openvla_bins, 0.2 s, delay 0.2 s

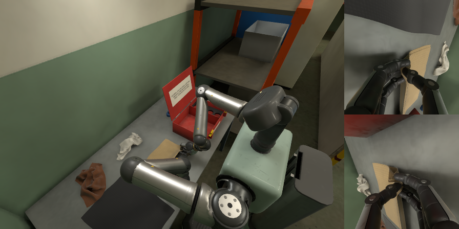R 76 258 1164, -52 32 79, 64 76 11, 0, tips 0 -9 144, 23 -6 141, 0 9 147, -23 -2 145. L -66 405 1010, -51 30 80, -64 -76 -12, 0, tips 0 10 144, 23 8 140, 0 -8 147, -23 3 145. Base. Camera 1016, -1 -73 -69

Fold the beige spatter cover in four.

128 128 128 128 128 128 0 128 128 128 128 128 128 128 128 128 128 128 128 128 128 127 128 128 128 0 128 128 128 128 128 128 128 128 128 128 128 128 128 128 128
